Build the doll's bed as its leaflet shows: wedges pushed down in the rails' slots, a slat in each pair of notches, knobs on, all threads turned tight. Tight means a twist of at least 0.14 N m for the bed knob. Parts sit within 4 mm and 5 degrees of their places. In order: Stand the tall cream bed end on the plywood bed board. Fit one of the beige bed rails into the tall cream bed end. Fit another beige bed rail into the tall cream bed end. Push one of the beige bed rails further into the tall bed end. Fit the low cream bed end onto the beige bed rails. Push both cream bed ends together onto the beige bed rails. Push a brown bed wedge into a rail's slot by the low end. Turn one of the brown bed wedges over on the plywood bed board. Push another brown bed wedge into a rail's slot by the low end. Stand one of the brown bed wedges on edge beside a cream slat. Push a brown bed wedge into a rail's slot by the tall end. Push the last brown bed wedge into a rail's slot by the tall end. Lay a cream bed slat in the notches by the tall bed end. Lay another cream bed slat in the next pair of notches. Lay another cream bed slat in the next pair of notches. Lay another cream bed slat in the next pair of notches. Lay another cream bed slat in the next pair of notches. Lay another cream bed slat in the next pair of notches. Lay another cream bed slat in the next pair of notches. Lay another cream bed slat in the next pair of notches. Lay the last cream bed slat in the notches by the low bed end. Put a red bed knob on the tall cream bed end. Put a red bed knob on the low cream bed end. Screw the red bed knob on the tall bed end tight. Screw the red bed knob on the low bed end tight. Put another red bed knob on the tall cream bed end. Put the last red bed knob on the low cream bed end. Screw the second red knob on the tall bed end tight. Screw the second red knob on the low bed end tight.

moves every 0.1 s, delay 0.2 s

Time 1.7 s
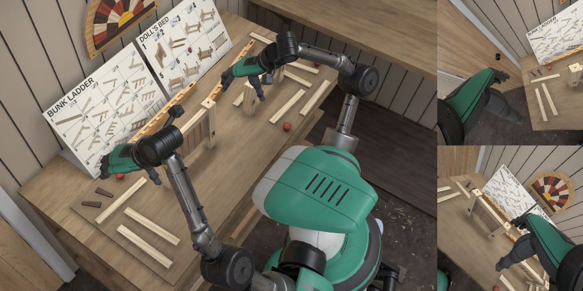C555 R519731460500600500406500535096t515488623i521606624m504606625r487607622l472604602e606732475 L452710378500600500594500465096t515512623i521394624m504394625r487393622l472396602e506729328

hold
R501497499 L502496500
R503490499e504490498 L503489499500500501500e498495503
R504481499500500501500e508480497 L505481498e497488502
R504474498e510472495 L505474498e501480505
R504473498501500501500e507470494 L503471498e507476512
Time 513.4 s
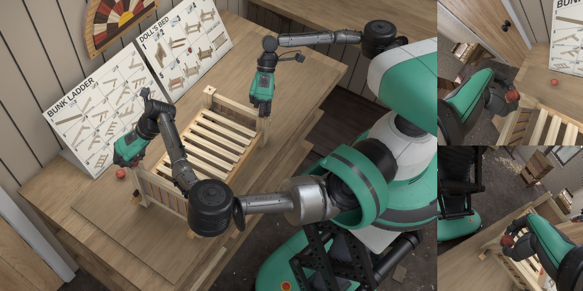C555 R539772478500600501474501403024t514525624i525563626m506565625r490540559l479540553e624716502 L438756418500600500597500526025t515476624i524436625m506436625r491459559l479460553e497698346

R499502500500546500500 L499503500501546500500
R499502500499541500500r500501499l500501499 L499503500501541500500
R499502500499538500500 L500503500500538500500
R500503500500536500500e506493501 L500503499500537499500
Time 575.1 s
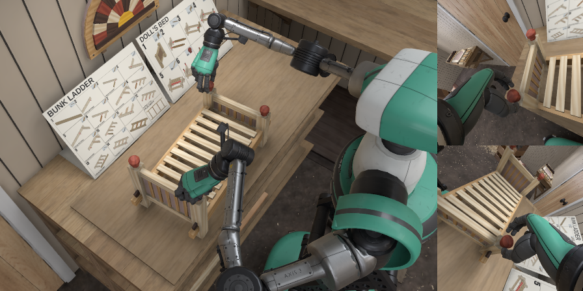C555 R491772506500600500458500409039t515520624i524574625m506574625r490540566l479539559e570724489 L485755389498600500598502518040t515481624i523426626m506426626r490460566l479461559e512713308

R501499501500501500500t500503500i500496500m500496500 L501499500t500496500i500505500m500504500
R502499501t500504500i500495500m500495500 Lt500495500i500506500m500505500
R502499501500501500500t500504500m500495500 L501499500500501500500t500495500i500506500m500505500
Rt500504500i500495500m500495500 L501499500t500495500i500506500m500506500
R500500500500501500500t500504500i500495500m500495500 L500499500500501500500t500501500i500506500m500506500
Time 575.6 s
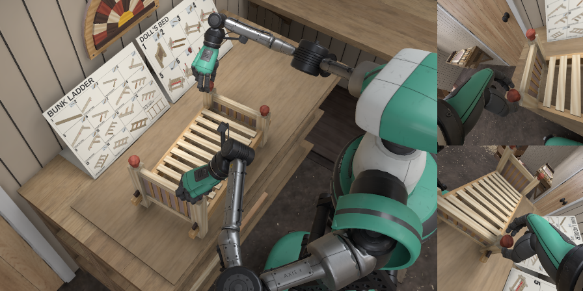C555 R491772507500600500457500410034t515522624i524571625m506571625r490540566l479539559e570725490 L486755389498600500598502517034t515478624i523430626m506429626r490460566l479461559e512713308

Rt500499500i500495500m500495500 L500500500t500501500i500501500m500506500
Rt501504499i500498499m500498499 L500500500500501500500t500494499i500505499m500502499
R501500500500501500500t502516496i499494498m500494497r500501498l500501498 Lt501481495i499509497m500505497r500500498l500500498
Rt503527492i498490497m500490495r500500497l501500497 Lt502472491i498513495m500510495r500500497l501500497
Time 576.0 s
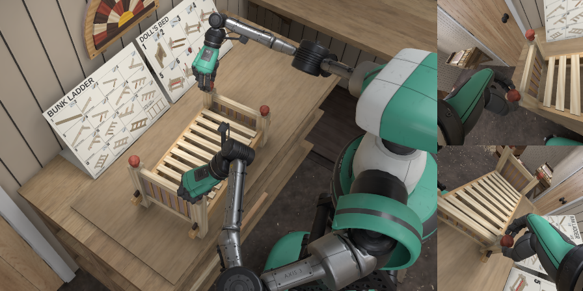C555 R491771507500600500456500410028t515523624i524566626m506566626r490540566l479539559e571725490 L486755389498600500599502516029t515478625i524434626m506434626r490460566l479461559e512713308

R500499500500502500500t503529491i498488497m500488495l501501497 L501500500500502500500i498513496
R500500500500507500500i498487496m500487495r500500497l501501497 L501499500500507500500i498514496m500511496r500500497l501499497
R500500499500514500500r500500497 L500500500500514500500t503475492r500500497
R500501500500527500500l500500498 L500501500500527499500t503474492i498515495l500500498e511495475
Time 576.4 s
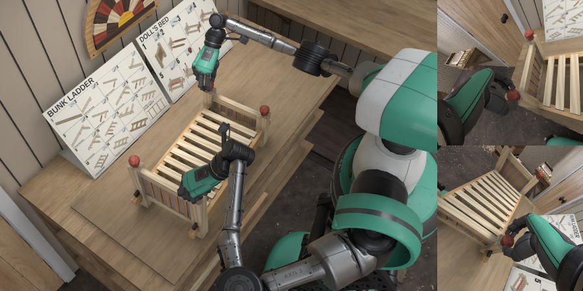C555 R492772507500600500455500411025t515526624i524566625m506566625r490540563l479539557e572726490 L486755390498600500599502514025t515474624i524434625m506434625r490460563l479461557e512713307

R500501500500538500500r500500497l500500498 L501501500500539499500m499512495r500500497l500500498
R500502500500545500500 L501502500500545500500t504472490i497516495m499513495l500500498
R499502500500548501500r500501497l500501498 L501502501500547500500r500499497l500499498
R499502500500548501500 L501503501500548499500t503472490l500499498
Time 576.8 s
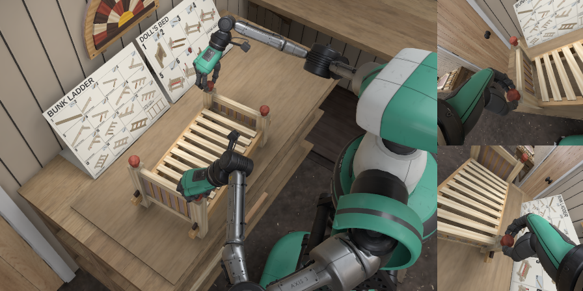C555 R491772507500600500426501433025t515526624i524565625m506566625r490540560l479540554e584734496 L486755390498600500597501477025t515474624i524434626m506435625r490460560l479460554e516711298

R499503501500548500500 L501503501500549499500r500499498
R499503501500548500500r500501498l500501498 L501503501500549499500
R499503501500548500500 L501503501500548499500
R499503501500548500500 L501503501500548499500r500499499l500499499e492502510
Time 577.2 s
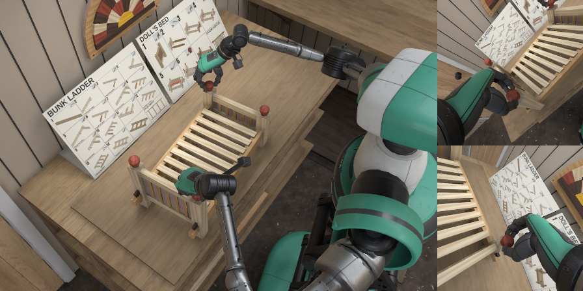C555 R491772507500600500400500498025t514526624i524565625m506566625r490541558l478541552e597739500 L486756390498600499559501419024t516473624i524434626m505435625r490459557l478459552e523711288

R499503502500549500500r499502499 L502503501499549499500
R499503502500549499500e472506485 L502502501499549499500
R499502502500549499500 L502503501499549499500t502472490r499498499
R500502502501549499500 L502503501499549499500
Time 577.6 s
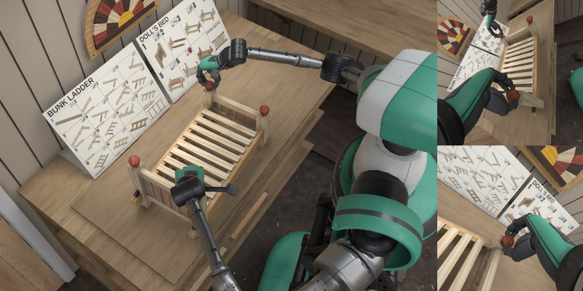C555 R491772507499600500423499563025t514526624i524565625m506566625r490542556l478542551e594743497 L486756390497600499493499400024t516474624i524434626m505435625r490458556l478459551e520712292

R500502502501546499500 L502502501499546498500
R500502501501529498500 L502502501499529498500
R500502501t505528490 L502502501499511499500
R500502501500502499500
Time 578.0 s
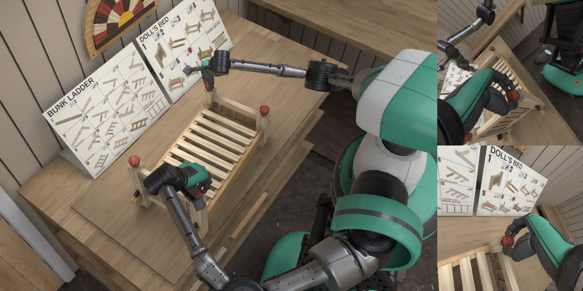C555 R491772507498600500482500598025t514526624i524565625m506566625r490543556l478542551e580744488 L486756390497600501430499428024t515474624i524435626m505435625r490457556l478458551e513715306

R500502501
Rt503521494i498491498m499490497 L502502501t501478494i499511497m501509497
R500501502500496499500t501507498i499497499m500497499 L502501501499497499500t500492498i500504499m500503499
R500499502500490499500t500499500i500501500m500501500 L503500501499491499500t500501500i500499500m500499500
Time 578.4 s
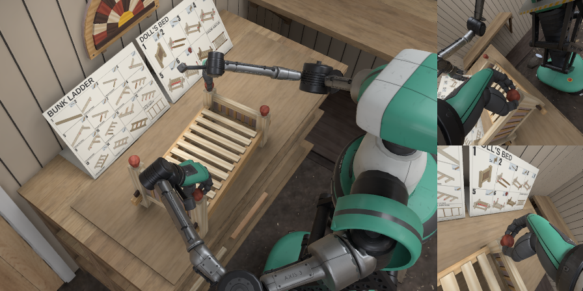C555 R491772507499600500491500600025t515526624i524565625m506566625r490543556l478542551e578743486 L486756390498600501424499435024t516474624i524435625m505436625r490457556l478458551e512715308

R500499502500477499500t500499500 L502500501499477500500i499498500m499499500e508496480
R500500501500464500500t499499500i500502500m500502500 L501500501500464500500t501500500i499497500m500498500
R502500501500456500500t499499500i500503500m500502500e534497523 L501499500501455500500t501500500i500497500m500497500
R502499500500453500500t499496500i500506500m500506500r500499501l500499501 L502499500501450500500t501504500i500494500m500494500r500501501l500501501
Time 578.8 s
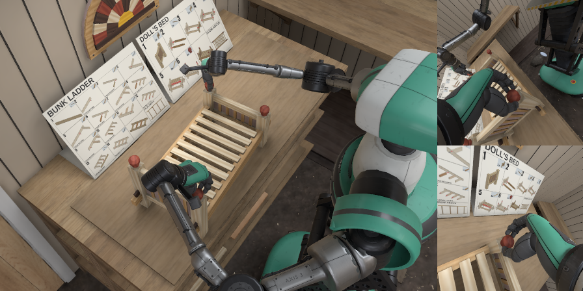C555 R491772507500600500474500597029t515523624i524566625m506567625r490543556l478542551e581744489 L486756390498600499436498424029t514478624i524434626m505434625r490457556l478458551e513714304

R501499500500453500500i500506500r500499502 L501499500501449500500t501505500i500494500m501493500r500501502
R500499500500453500500t500498500m500504500r500498506l501498505 L500500500501450500500t500503500r500502506l500501504
R500500501500454500500m500502500r500499504l501499504 L500500500501451500500r500501504l501503505
R500500501500455500500t501501500r500498507l501499506 L500499500501452500500t500499500r500502507l501501506e503493496
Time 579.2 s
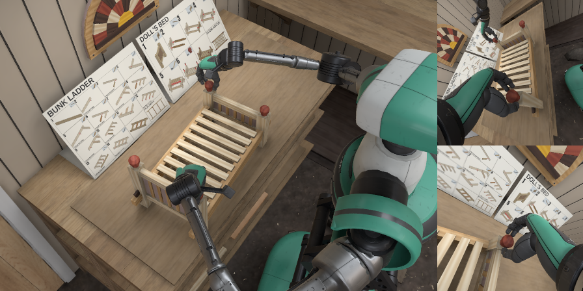C555 R491772507500600500420500561037t514519624i524571625m506572625r490542557l478541551e594742497 L487756390498600499500499400037t515480624i524428626m505429625r490458557l478459551e521712291

R500500500499455500500r500499505 L499500500500451500500r500501505
R501499501499453500500l500499504 L499500500500449500500t500499500r500501504l500499503
R501499501499452500500r500500502l500500502 L499499500500447501500r500500502
R500500500500452500500l500500501 L498499500500447501500
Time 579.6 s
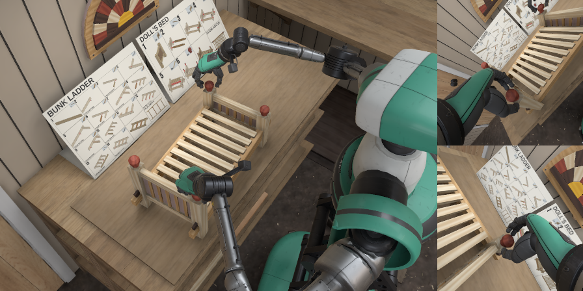C555 R491772507501600501400501498039t515520624i524573625m506574625r490540564l479540557e597739500 L487756390499600499566500425040t515481624i523426626m506426625r490460564l478461557e522710288

R500500500500453501500 L498500500500449500500e478501540
R500500500500454500500 L499500499500450500500l501501501
R501499500500463500500 L500500499499459500500
R501500499500476500500 L501501499499474500500e490498526
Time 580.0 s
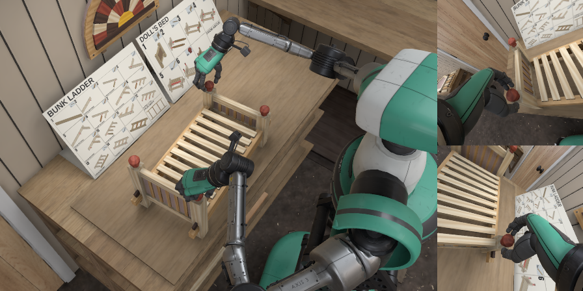C555 R492772507500600500425500434039t515520624i524573625m506574625r490540566l478539559e585734496 L486755390499600501600501491039t515481624i523426626m506426625r490460566l478460559e514711301

R501499500500487500500 L501500499499487500500
L501499499499495500500
hold
R501500500
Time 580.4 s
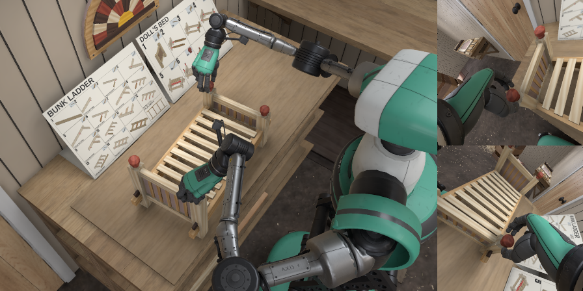C555 R492772507500600500457500410039t515520624i524573625m506574625r490540566l478539559e571726490 L486756390498600500594502533039t515481624i523426626m506426625r490460566l479461560e510711312

hold
hold
hold
hold
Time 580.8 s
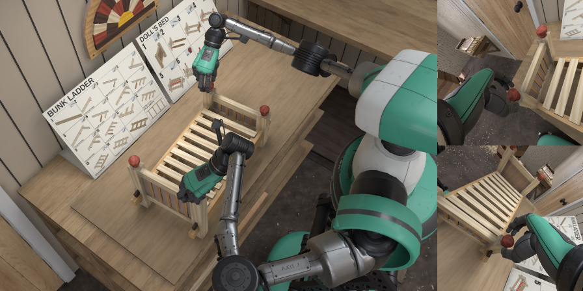C555 R492772507500600500458500409039t515520624i524573625m506574625r490540566l478539559e570725490 L486755390498600500594502534039t515481624i523426626m506426625r490460566l479461560e510711313

R499500499t500505500i500496500m500495500 L500500500t500495500i500506500m500504500
L499500500
R499499500500501500500 L499500500500501500500t500495500i500506500m500504500
Rt500499500i500496500m500495500 Lt500496500i500506500m500504500
L500499500500501500500t500501500i500506500m500504500
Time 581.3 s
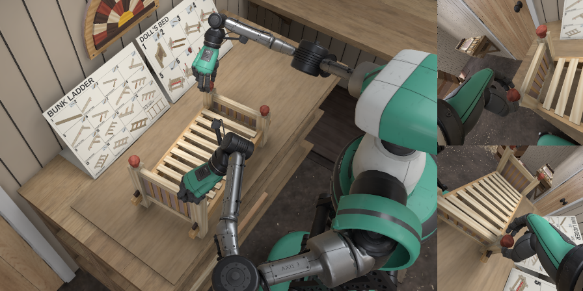C555 R491772507500600500458500409033t515523624i524570625m506570625r490540566l478539559e570725490 L486755390498600500594502534033t515477624i523430626m506429625r490460566l479461560e510711313

R500500499500501500500i500496500m500495500 Lt500501500i500501500m500504501
Ri500496500m500501500 L500500500500501500500m500505500
Ri500496500 Lm500505500
R501500501500501500500t500505499i500499500m500497499 Lt500493499i500506499m500502499
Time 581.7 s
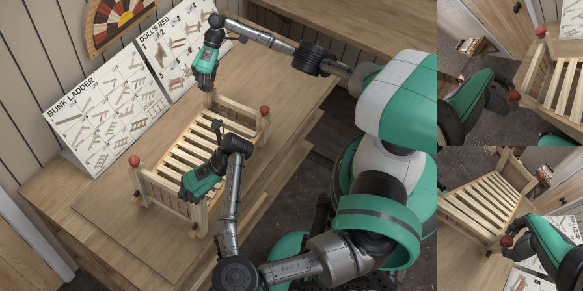C555 R491772507500600500456500410030t515522624i524567625m506566625r490540566l478539559e570725490 L486755390498600500594502533029t515478625i524434626m506433625r490460566l479461560e510711313

R501500501500502500500t501515497i499495498m500491497r500500498l501500498 L501500500500502500500t501482496i499511497m500507497r500499498l500499498
R500501500500507500500t501517496i499493498r500500497 L501500500500507500500t502472491i498515495m500512494r500500497l501500497
R500501500501514500500t502518496i499491497m500491497l501500497 L501500500500514500500t502470490i498516495m500513494
R500501501501527500500t502520495i498490497m500490497r500500497 L501501501500527500500t501479494i498512496m500509496r500500497l501499497e509495477
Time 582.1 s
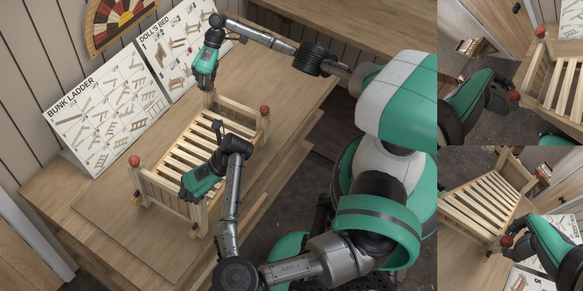C555 R491772507500600500455500411027t515523624i524566625m506565625r490540566l478539559e571726490 L486755390498600500595502531027t515477625i524435626m506435626r490460566l479461559e510711312

R500502501500538500500t502523494i498489497m499489496r500500497l501500498 L500502501500538499500t501480495r500500497l501500497
R501502501500545501500t502525492i498488496m499488495l500500498e546520516 L500502501500545499500t502479494m499510496
R500503501500548501500t503526492i498487496m499487495r500500497l500500498 L500502501500548500500t502476493i498513496m499511496r500500497l500500498
R500503501500548500500l500500498 L500502500500548500500t502473491i497515495m500512495l500500498
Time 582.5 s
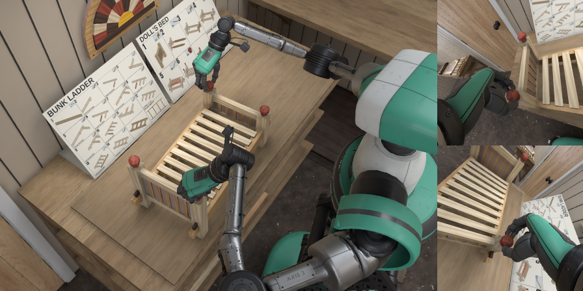C555 R491772507500600501426501433026t515524624i524565625m506565625r490540562l479539556e584734496 L486756390498600500600502495025t515475624i524435625m506435625r490460562l479460555e514709303

R500503500499548500500r500501497l500501498 L500502500500548500500t502472491m500513495r500499497
R499503501500548500500 L500502501500548499500l500499498
R499503501500549500500 L500502501500548499500r500499498
R499503501500549500500r500501498l500501498 L500502501500548499500e499501501
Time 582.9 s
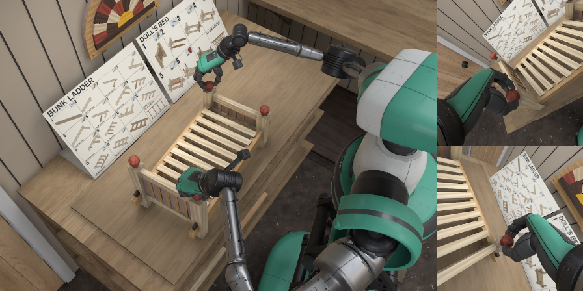C555 R491772507500600500400500497025t515525624i523565625m506565625r490540559l479540553e597739500 L486756390498600499572501431024t516475624i524435625m506435625r490460559l479460553e522709289

R500503501500549500500 L500502501500548499500
R499503501500549500500 L500502501500548499500m501512495r499499499l500499499
R499503501501549499500r500502499 L500502501500549499500
R499503501501549499500 L500502501500549499500
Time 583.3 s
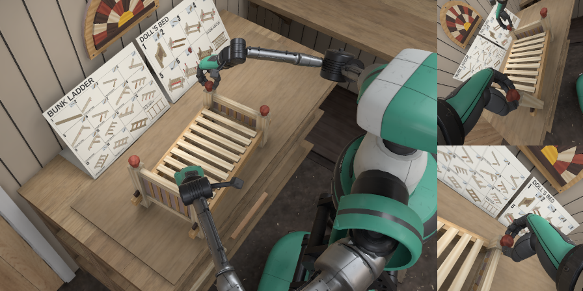C555 R491772507499600500423500564025t515525624i523565625m506564625r490541557l478541551e594741497 L486756390498600499510499401024t516475624i524436625m505436625r490459557l479459552e521710290

R500503501500545499500e463498478 L500502501499546499500r500498499e482503534
R500502501500529499500 L501502501499529499500
L501501501499511499500
L501501501
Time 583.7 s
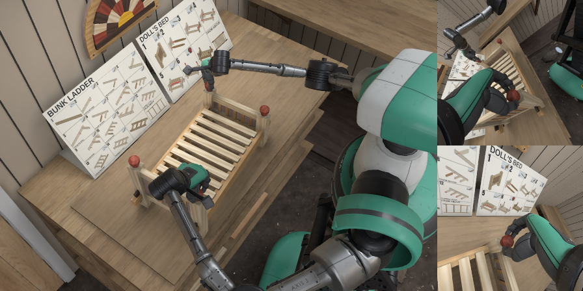C555 R491772507499600500482500598025t515525624i523565625m506564625r490543556l478541551e580743489 L486756390497600500444499417024t517475624i524435625m506436625r490458556l478458551e514713302

Lt499472490
Rt502520494i499491497m500491496 Lt499478494i498511497m500508497
R499501500500496499500t501507499i500497499m500497499 L500500501500496499500t500493498i499504499m500503499
R499500500500490499500t500499500i500501500m500501500 L500499502500490499500t500501500i500499500m500499500
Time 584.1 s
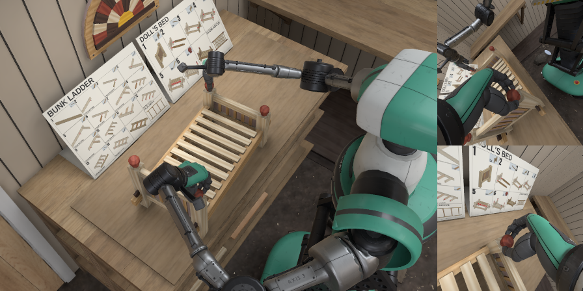C555 R491772507499600500491500600025t515524624i523565625m506564625r490543556l478541551e578742487 L486756390498600500436499423024t517475624i524436625m506436625r490457556l478458551e513713304

R499500500500477500500t500499500i500501500m500501500 L500499502500477500500t500501500i500499500m500499500
R499500500500465500500t500498500i500502500m500502500 L500499501500464500500t500501500i500498500m500498500
R500500500500457500500t500498500i500503500m500502500 L500499500500457500500t501501500i500498500m500497500
R501499500500453500500t500495500i500506500m500507500r500499501l500499501e533494521 L501499499501454500500t501504500i500493500m500493500r500501501l500501501e516490473
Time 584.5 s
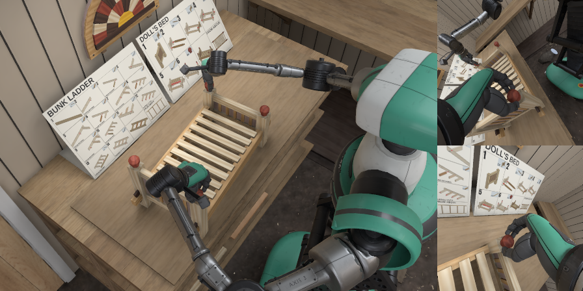C555 R491772507500600500474500597028t515522624i524566625m506566625r490543556l478541551e582743490 L486756390498600500450499413029t516478625i524434626m506435625r490457556l478458551e515712300

R501499500500452500500i500506500m500507500r500499502l501498503 L501499500501452500500t500504500i500493500m500493500r500501502
R501500500499452500500t500498500r500498506l501498505 L500499500501452500500t499502500r500502506l500501504
R500500500499451501500t500501500r500499504 L500500500501452500500t498499500r500501504l501501504
R500500500499451501500t500502500m501501500r500497504 L499500500500451500500r500501507l501501506
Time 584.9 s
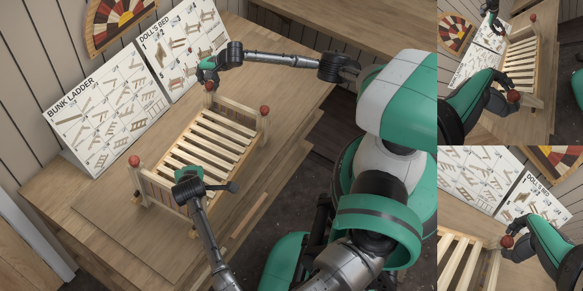C555 R491772507501600501420500560038t515518624i524571625m506572625r490542557l478540552e594741498 L486756390498600499515500401038t517481625i524428626m506429625r490458557l478459551e522709289

R500499500499452500500r500498503l500500502 L499500500500451500500r500501505
R500499501499452500500r500499503 L499500500500451501500l500501504
R500499500499452501500l500500502 L499500500500451501500l500500502e481498528
R499500500500452501500r500500502l500500502 L499500500500452500500r500500501
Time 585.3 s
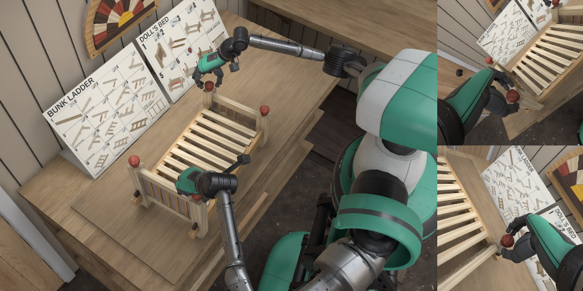C555 R491772507501600501400501492039t515519624i524573625m506574625r491539562l479539556e597738500 L486756390499600500576501435039t515481625i524426626m506427625r490459564l479461557e521708290

R499500500500454500500r500500502 L499500499500454500500
R500500499500457500500l500500502 L500500499499456500500
R501499499500467500500r500501501 L500500499499466500500e487500534
R501499499500479500500 L501500499499479500500
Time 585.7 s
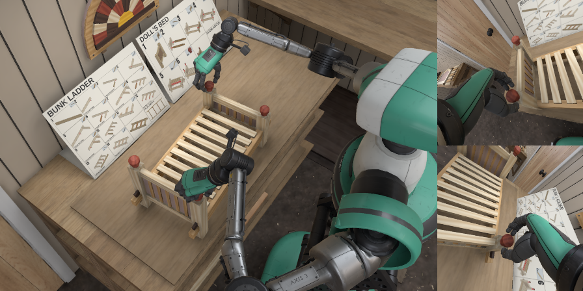C555 R491772507500600500429500430039t515519624i524573625m507574625r491539565l478539559e583733496 L486756390498600501600502499039t515481625i524426626m506427625r490460566l478461559e514709303

R501500500501490500500 L501500499499489499500
R501499500
hold
R501500501500500500500
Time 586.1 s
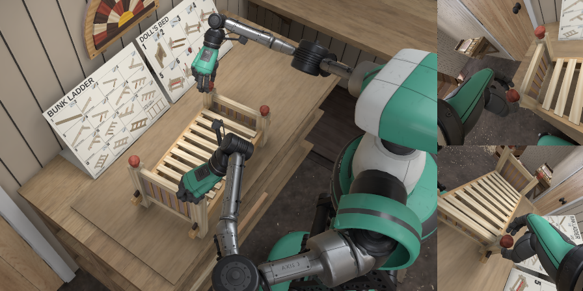C555 R491772506500600500457500410039t515519624i524573625m507574625r491540566l478539560e570725490 L486756390498600500594502534039t515481625i524426626m506427625r490460566l478461559e510709313

hold
hold
hold
hold
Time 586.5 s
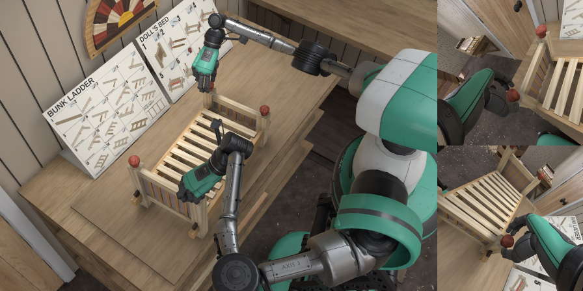C555 R491772507500600500458500409039t515519624i524573625m507574625r491540566l478539560e570724490 L486756390499600500594501534039t515481625i524426626m506427625r490460566l478461559e510709313

hold
hold
L500500499
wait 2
R500499500t500501500m500499500 Lt500498500i500502500
R500498499500501500500t500505500i500496500m500495500 L500499499t500494500i500506500m500504501
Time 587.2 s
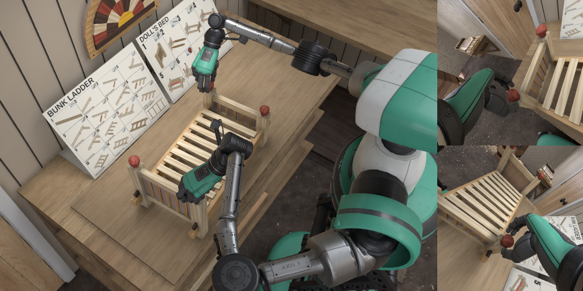C555 R491772507500600500458500409039t515519624i524573625m507574625r491540566l478539560e570724490 L486756390499600500594501534039t515481625i524426626m506427625r490460566l478461559e510709313

R500498499 L500498499500501500500
Rt500505500m500495500 Lt500495500i500506500m500505500
Rt500499500i500496500m500495500 Lt500500499i500506500m500506500
R500500499500501500500m500495500 Lt500501500i500506500m500506500
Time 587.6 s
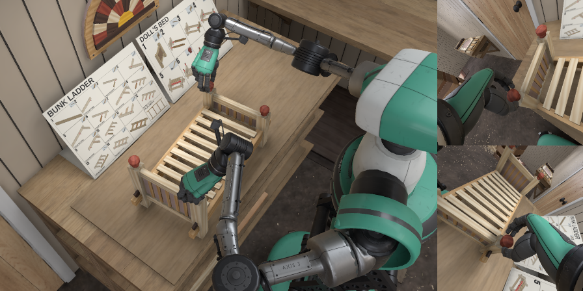C555 R491772507500600500457500410032t515522624i524570625m507570625r491540566l478539560e571725490 L486755389499600500594501534031t515477625i524431626m506430626r490460566l478461559e510709312

Ri500496500m500495500 L500500500500501500500i500501500m500505500
Ri500496500m500498500 Lt500493499i499504499m500502499
R501499500500501500500m499500500 L501500500500501500500t501481495i498508497m500505497r500500498l501500498
R501500501500502500500i500496501m500501500 L501500500500502500500t502477493i498511496m500508496r500500497
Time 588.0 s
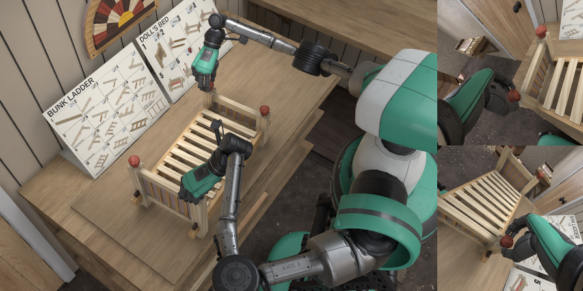C555 R491772506500600500456500410030t515521624i524566625m507565626r491540566l478539560e571725490 L485755389499600500594501533029t515478625i524434626m506435626r490460566l478461559e510709312

R500500501500507500500t501512498i499497499m500494498r499500499l501500499 L501500500500507500500t502479494l501500497
R500501501500514500500t502522495i498491497m500489496r500500497l501500497 L500500500500514500500i498512497m500509497r500500497
R500501501500527500500t503530491i498487495m499485494 L500501500500527500500r500500497l501500498
R500501500500538500500t503528491r500500497 L500502500500538500500l500500498
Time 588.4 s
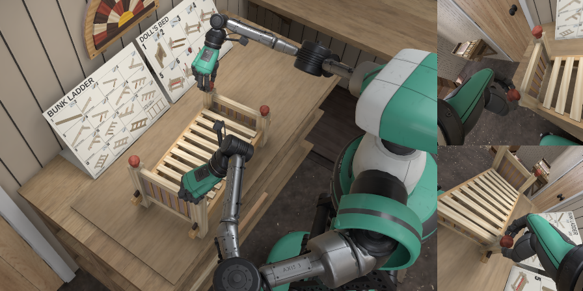C555 R491772506500600501449500414027t515523624i524565626m507565625r490540565l479539559e573727491 L486756389499600500597501526025t516475624i524434625m506435625r490460563l479461557e510709311

R500501500500545500500t503528491i498486495m499485494r500500497l501500497e546519517 L500502500500545500500t501478494r500500497l500500498e519497462
R500502500500547500500m499484494 L500503501500548500500t501475493i498514496m499511496l500500498
R500502500500548501500r500500497 L501503501500548499500t502473491i498515495m499512495r500499497l500499498
R500502500500548501500r500500497l500500498 L501502500500548499500t502471490i498516495l500499498
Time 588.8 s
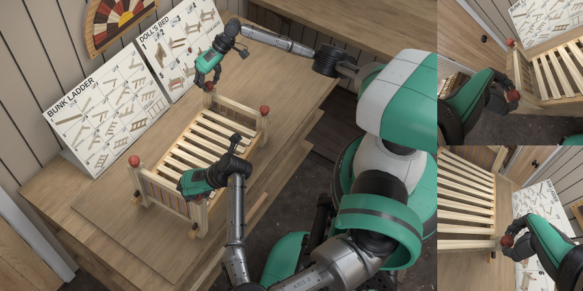C555 R491772507500600501411501455025t515524624i524564625m506565625r490540562l479539556e589736498 L486756390498600500595502469025t515475624i524435626m506435625r490460560l479461554e516708298

R500502500500547500500 L500502500500548500500r500499498l500499498
R500502500500547500500 L500502501500547500500
R500502500500547500500m500484493r499501498l500501498 L500502501500546499500
R499502500500546500500 L500502500500546499500m500512495r499499499l500499499e493501509
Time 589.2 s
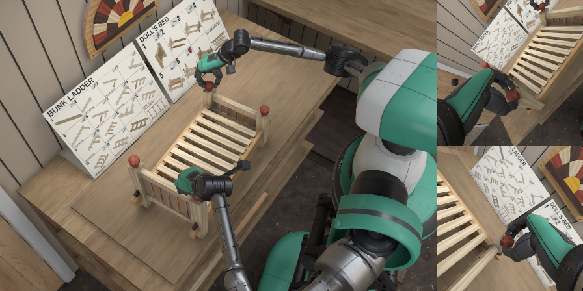C555 R491772507500600500403500523025t514525624i523564625m505565626r491540559l479539553e599738501 L486756390498600499552500415024t515474624i524435626m505435625r490459557l478459552e523709288

R499502501500547499500 L500502500500547499500
R500502501500548499500 L500502501500548499500
R500502500500549499500r500502499l500501499 L500502501500548499500
R500502500500548499500 L501502501499547499500
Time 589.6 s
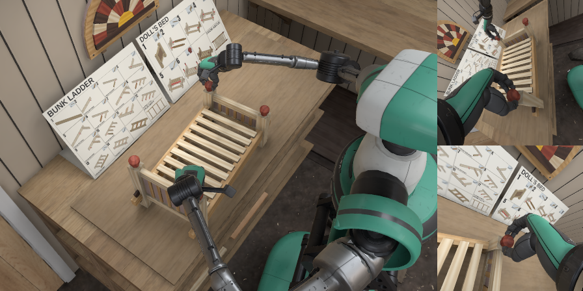C555 R491772507499600500440499580025t515524624i523564625m506564626r490540557l479540552e592742497 L486756390498600499487499401024t515474624i524435626m505435625r490458556l478458551e520709291

R500502500500533499500e472495482 L501502501499533499500
L501502501500515499500
hold
hold
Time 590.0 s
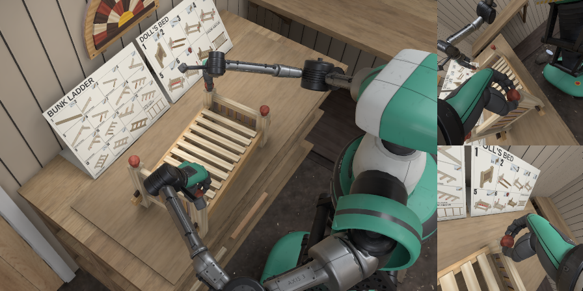C555 R491772507499600500491500600025t514524624i523564625m506564626r490542556l478541551e579742488 L486756390498600500437499422024t515474624i524435626m505436625r490458556l478458551e514712303

R499501499500496499500t503524493i499489497m499486495r500501500 L500500501499496500500t502476492i498513495m500510496r500499499
R499499499500490499500t501510498i499495499m500494498 L499499501499490500500t501490498i499505499m500504499r500499500
R499499499500477499500t500499500i500501500m501500500r500499500 L499499501500477500500t500501500i500499500m500499500r500501500
R498500500500464499500m501501500r500499500 L499499501500464500500t500501500r500501500e514494473
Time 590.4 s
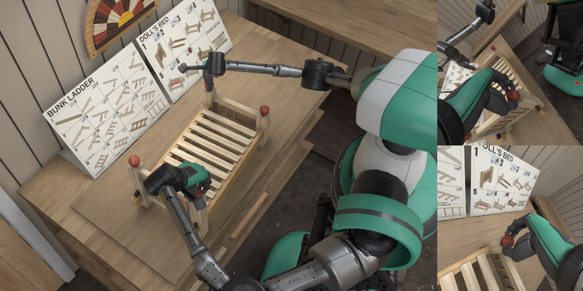C555 R491772507499600500487499599025t515524624i524564625m506565626r490543556l478541551e579742488 L486756390498600500439498421024t515475624i524435626m505436625r490458556l478458551e514712303

R499500499500456500500t500499500i500502500m500502500 L499500500501456500500t500501500i500498500m500498500
R500500499500454500500t500499500i500502500m500502500 L500500500501453500500t500501500i499498500m500498500
R501500499500453500500t500496500i500505500m500504499 L501499500501453500500t501503500i499496500m500495500r500500501l500500501
R501499500499453500500t500495500i500507500m500508499r500498503l501498502 L501499500501454500500t500506499i499492499m500493500r500501504l500501501
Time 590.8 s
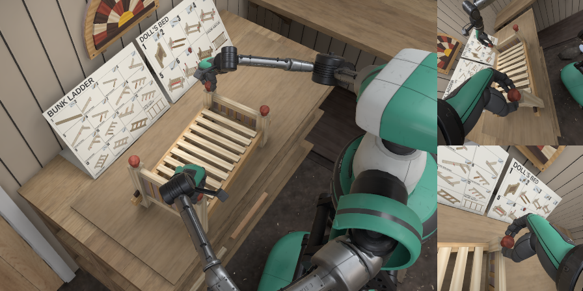C555 R491772507500600501438500579030t515522624i523566625m506567626r490542556l478541551e588742495 L486756390498600499489499401029t515477624i524433626m505434625r490459556l478458551e519710294

R501499501499454500500t500497500m500506499r500499506l500498505 L500500500501454500500t500504500i500494499l501502505
R500500501500455500500t500501500l500499504 L499500500501454500500t500501500m501497500r500501506l501503505e499494501
R500500501500454500500r500500503l500500503 L499500500500453500500l501501505
R500500501499452500500r500500502l500501503 L499499500500452500500t500498500r500501503l500500504
